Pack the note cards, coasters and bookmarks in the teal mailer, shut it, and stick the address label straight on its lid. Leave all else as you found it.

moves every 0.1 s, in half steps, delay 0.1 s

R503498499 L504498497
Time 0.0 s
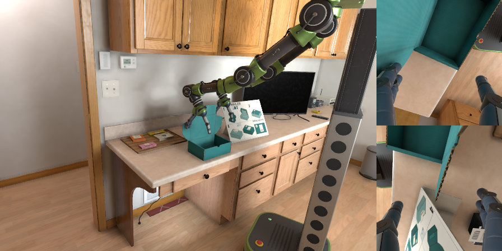C519 R571616647500600500415500553126t500425646i512574647m488574647e634531629 L526616583500600500585500447126t500575645i512426647m488426647e581530549

R497490525510514503500 L507518486507516508500
R484478566525536508500 L513550464522538519500
R470470603538562514500 L527570449531564528500
R461468619540580519500 L546564451535582533500
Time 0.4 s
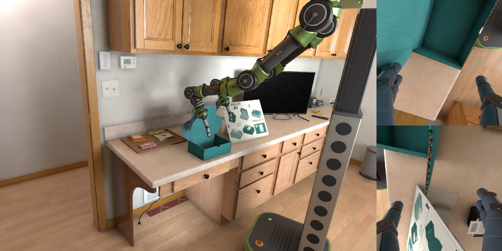C519 R569614656498599511425491565126t500425646i512574647m488574647e634531631 L527623579493599510574512434126t500575645i512426647m488426647e590539542

R457472621537592524500 L562540468534592532500
R461478619530598530500 L579514489531598528500
R470486619526600534500 L589490509527602522500
R486494622523600535500 L600472528524604518500
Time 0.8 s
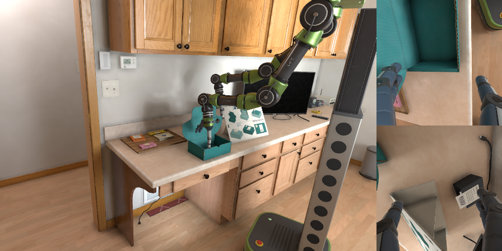C519 R562610676496595532471469590126t500425646i512574647m488574647e634528638 L538627576490594534527535410126t500575645i512426647m488426647e612553529

R510498627520592532500 L607458540523604516500
R542504629516578523500 L613448547523604513500
R574506629509564513500 L614440553523604513500
R598506625505552504500 L614436557523606513500
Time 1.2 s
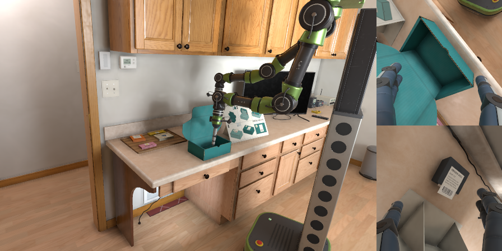C519 R566610697501591542520459589126t500425646i512574647m488574647e640530644 L556619584507588547471547417126t500575645i512426647m488426647e628556521

R612504618504546497500 L613436561523606513500
R620500611503542495500 L612438563524604514500
R624496602503542495500 L610442562527604517500
R629492597501544494500 L606446560528602520500
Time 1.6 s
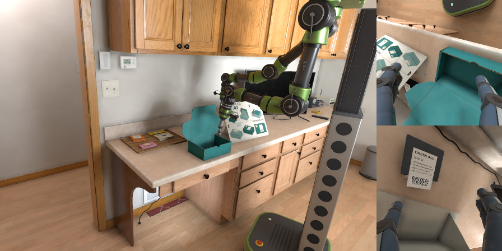C519 R583611714511590541539458582126t500425646i512574647m488574647e646531650 L573610593526584547431551449126t500575645i512426647m488426647e634557517

R633486593502544492500 L603452558531600524500
R636480587502546492500 L599456557534598527500
R638476582502546492500 L597462553537596533500
R638472578502548492500 L595468552539592539500
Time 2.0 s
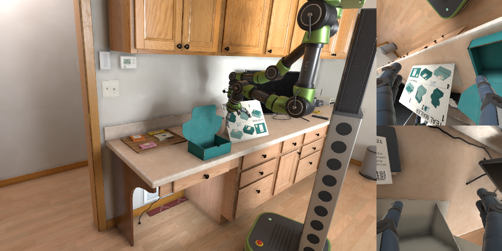C519 R608609731526590536559456568126t500425646i512574647m488574647e657534657 L592602604542581541409540512126t500575645i512426647m488426647e639557512

R642466575502548492500 L592474549544588543500
R641462572502550492500 L590478548545584549500
R623466559502542492500 L575484538543568545500
R577476537503528495500 L549490523530542530500
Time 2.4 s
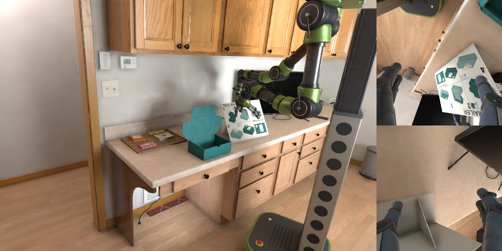C519 R631603743539588527573453549126t500425646i512574647m488574647e665534662 L607598612540582540421509560126t500575645i512426647m488426647e643557504

R537488516
R511496501501504498500
hold
hold
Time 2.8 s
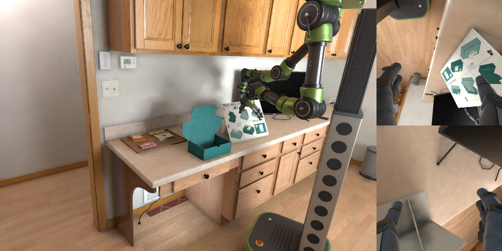C519 R635602746541587526575451545126t500425646i512574647m488574647e666533663 L610597614538582543426500567126t500575645i512426647m488426647e644556502

hold
hold
R502496496 L504498495
R503494495
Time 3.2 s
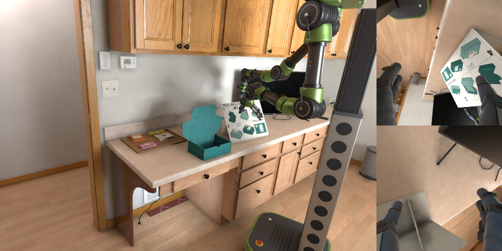C519 R635602746541587526575451545126t500425646i512574647m488574647e666533663 L610597614538582543426500567126t500575645i512426647m488426647e644556502

L503498495
hold
hold
hold
B501501501
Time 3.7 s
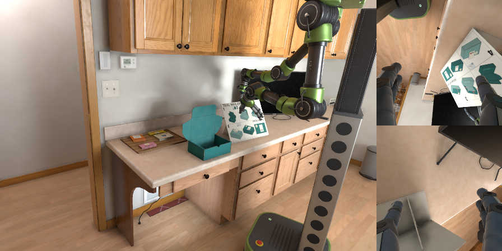C519 R636602745541587526575451545126t500425646i512574647m488574647e666534663 L610597613538582543426500567126t500575645i512426647m488426647e644556502

B503507504
B508517510
B513528516
B517537521
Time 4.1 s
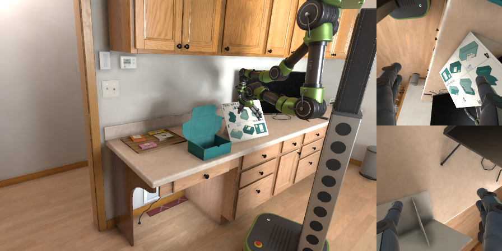C519 R629602742540588526574452547126t500425646i512574647m488574647e662534661 L606597610537582543424500565126t500575645i512426647m488426647e642556499

B520546526
B523553530
B525558533
B526560534
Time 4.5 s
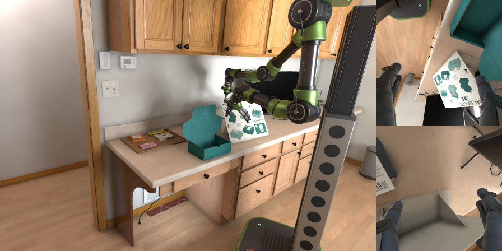C519 R589602720538587530569451553126t500425646i512574647m488574647e629534642 L578597586533582547419500558126t500575645i512426647m488426647e625556480

B527562535
B527562536
B526560535
B525556532
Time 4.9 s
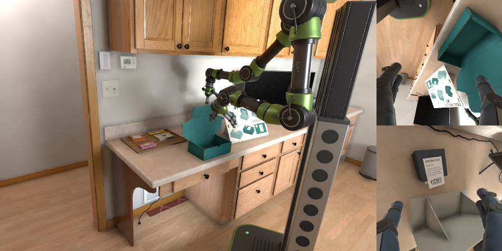C519 R549602693535587534563451560126t500425646i512574647m488574647e597534619 L552597559528582550413500549126t500575645i512426647m488426647e610556457

B523551529
B519544525
B515535520
B511525515
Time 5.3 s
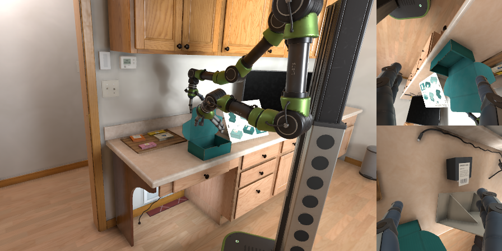C519 R521602670533587537559451564126t500425646i512574647m488574647e575534601 L535597536525582552410500543126t500575645i512426647m488426647e600556440

B507515509
B504506504
B506505504
B513511509
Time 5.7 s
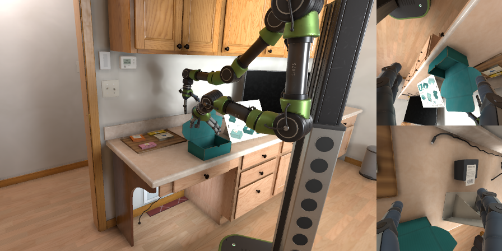C519 R516601665532587537558451565126t500425646i512574647m488574647e570534596 L531597531524582553409500541126t500575645i512426647m488426647e598556436

B521520515
B529528520
B536534525
B542540529
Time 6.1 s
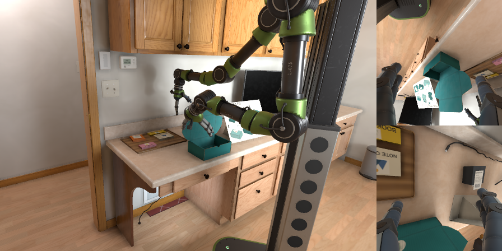C519 R492602651529587539554452569126t500425646i512574647m488574647e550534585 L516597519520582554407500536126t500575645i512426647m488426647e587556427

B545544532
B548546534
B549546535
B548546535
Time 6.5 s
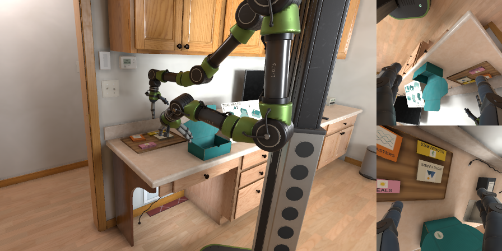C519 R453602623525587541547451574126t500425646i512574647m488574647e517534564 L489597494515582555404500526126t500575645i512426647m488426647e570556410

B546546534
B544543532
B541539529
B535533525
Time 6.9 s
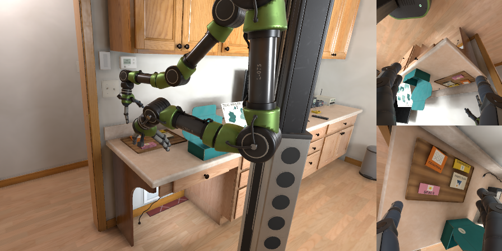C519 R422602596522587544540451577126t500425646i512574647m488574647e495534545 L470597471510582557402500518126t500575645i512426647m488426647e559556396

B528526520
B520519514
B512511508
hold
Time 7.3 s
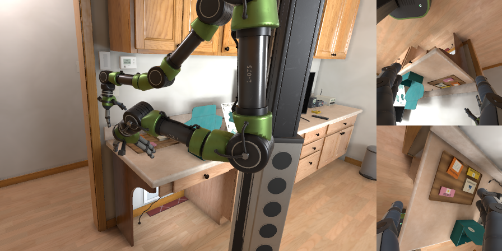C519 R404602578520587545536451579126t500425646i512574647m488574647e478534529 L458597455507582557401500513126t500575645i512426647m488426647e551556384

hold
hold
hold
hold
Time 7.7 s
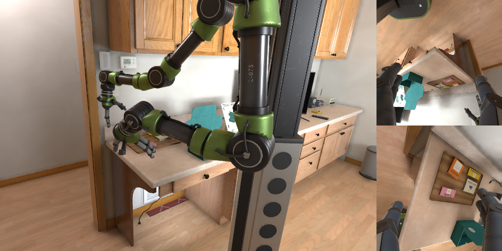C519 R404602579519587544536452580126t500425646i512574647m488574647e476534528 L459597456507582557401500513126t500575645i512426647m488426647e550556383

hold
hold
hold
hold
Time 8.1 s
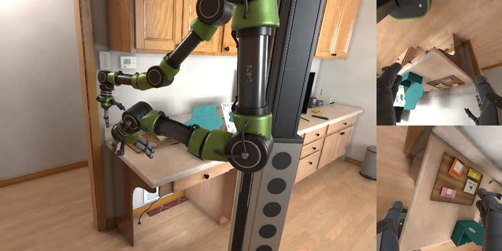C519 R403602578519587545536451580126t500425646i512574647m488574647e476534528 L458597455507582557401500512126t500575645i512426647m488426647e549556383

hold
hold
hold
hold
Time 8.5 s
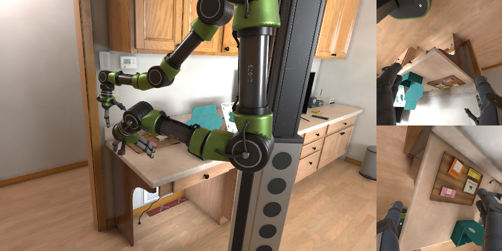C519 R404602578519587545536451580126t500425646i512574647m488574647e476534528 L458597455507582557401500513126t500575645i512426647m488426647e549556383

hold
R504504497e497506501 L503506499e497508501
R503516499e497516501 L503516499e497518501
R503530499e497532501 L503532499e497534501
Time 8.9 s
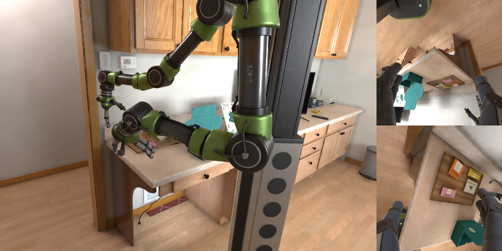C519 R404603578519587545536451580126t500425646i512574647m488574647e476535528 L458598455507582557401500513126t500575645i512426647m488426647e549557383

R503544499e497544501 L503544499e499546502
R503556499e497550501 L501556498e499554502
R504566497e497552501 L502568496e500556500
R504562497e497552501 L504566497e500556500
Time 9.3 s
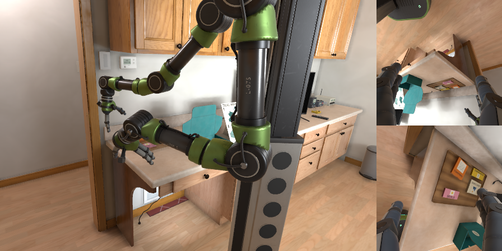C519 R404612578520587545536451580126t500425646i512574647m488574647e476542528 L458607455507582557401500513126t500575645i512426647m488426647e549565383

R502558496e497552501 L504560497e500554500
R501552498e497552501 L503554499e497554501
R501550498e497552501 L503550499e497554501
R503550499e497552501 L503552499e497554501
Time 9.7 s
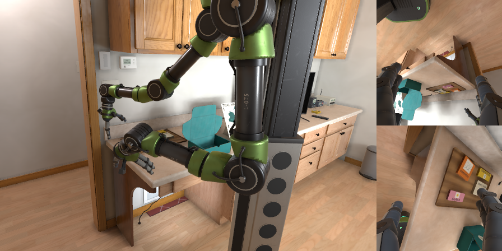C519 R404621578519587545536451580126t500425646i512574647m488574647e476549528 L458616455507582557401500513126t500575645i512426647m488426647e550572383

R503550499e497552501 L501550498e497554501
R503550499e497552501 L501552498e497554501
R503552499e497552501 L501554498e497554501
R504550497e498552499 L504552497e499554502
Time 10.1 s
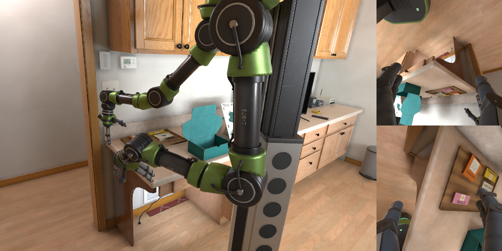C519 R404630578519587545536451580126t500425646i512574647m488574647e476560528 L458626455507582557401500513126t500575645i512426647m488426647e549583383

R502550496e498552499 L504552497e499554502
R502548496e498552499 L503550499e499554502
R501550498e497552501 L503552499e497554501
R503550499e497552501 L501552498e497554501
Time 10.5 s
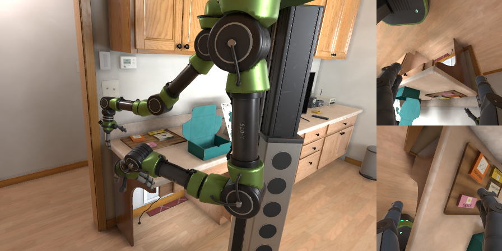C519 R404638578519587545536451580126t500425646i512574647m488574647e476567528 L458633455507582557401500513126t500575645i512426647m488426647e550589383

R503552499e497552501 L501552498e497554501
R503550499e497552501 L501552498e497554501
R503548499e497552501 L503550499e497554501
R501540498e500554500 L503542499e497554501
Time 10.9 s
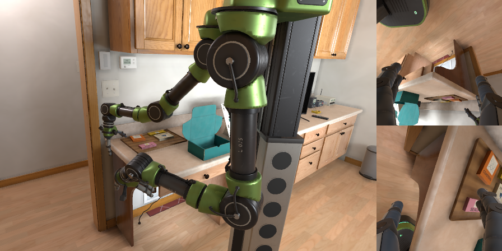C519 R404647578519587545536451580126t500425646i512574647m488574647e476576528 L458642455507582557401500513126t500575645i512426647m488426647e549598383

R501528498e500544500 L503530499e497544501
hold
hold
hold
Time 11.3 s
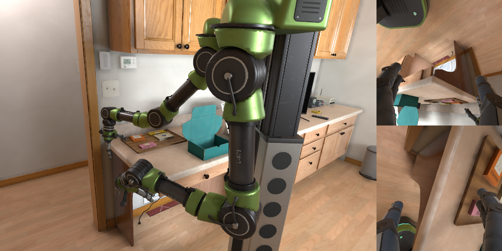C519 R404652578519587545536451580126t500425646i512574647m488574647e476583528 L458647455507582557401500513126t500575645i512426647m488426647e549606383

hold
R535482537499532511500t500508500i500492500m500492500
R567464577499564520500t500512500i500488500m500488500
R596450609498592528500t500511500i500489500m500489500
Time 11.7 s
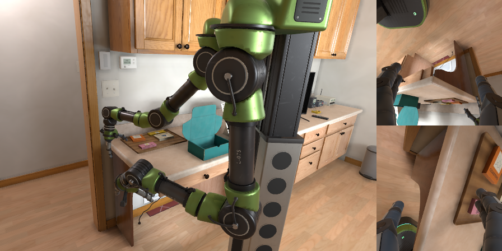C519 R408649583522588542549453574118t500432646i512566647m488566647e479586529 L458647455507582557401500513126t500575645i512426647m488426647e549606383

R605446619498600532500t500504500i500501500m500501500
R607448623497604534500t500508501i500494501m500494501
R607452623497604534500t500502500i500497500m500497500
R607456625497604534500t500503499i500497499m500497499
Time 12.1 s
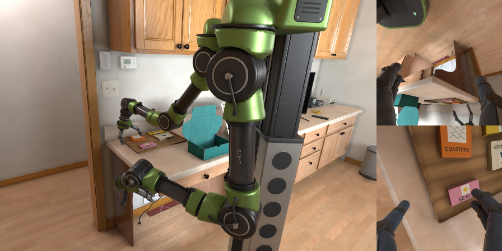C519 R425641602524594526589468533103t500440646i512560648m488560648e491590536 L458647455507582557401500513126t500575645i512426647m488426647e549606383

R606460626498604532500t500499499
R607466627496600531500t500512501i500492501m500492501
R607470627496598531500t500500499i500498500m500498500
R609472628497590530500t500498500
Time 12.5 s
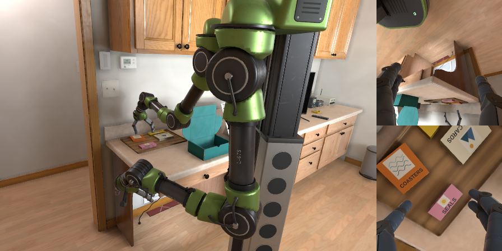C519 R442636623517598511596485478093t500446646i512556647m488556647e500590544 L458647455507582557401500513126t500575645i512426647m488426647e549606383

R610472626496586527500t500494499
R610470626498578523500
R609476619497574521500
R590500594497560516500i500501500m500501500
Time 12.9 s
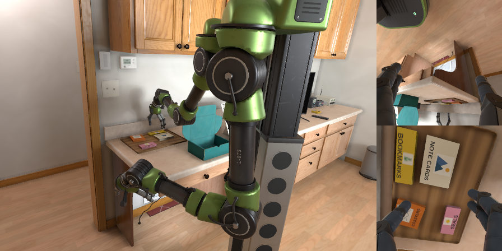C519 R460632644506600502577497436101t500440645i512558647m488558647e506586553 L458647455507582557401500513126t500575645i512426647m488426647e549606383

R564528564496546513500
R535532533498528508500
hold
hold
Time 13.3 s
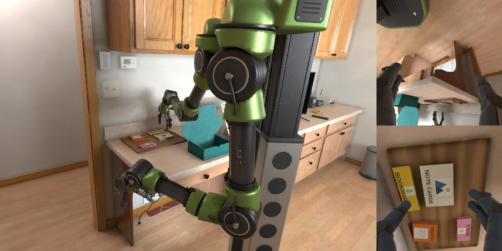C519 R468636652500600500562500422102t500440645i512559647m488559647e509584558 L458647455507582557401500513126t500575645i512426647m488426647e549606383

hold
hold
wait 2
R501500498
R499498497
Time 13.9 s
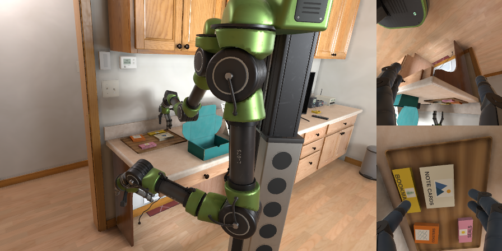C519 R468636652500600500562500421102t500440645i512559647m488559647e509584557 L458647455507582557401500513126t500575645i512426647m488426647e549606383

R499498497
hold
hold
R504544497
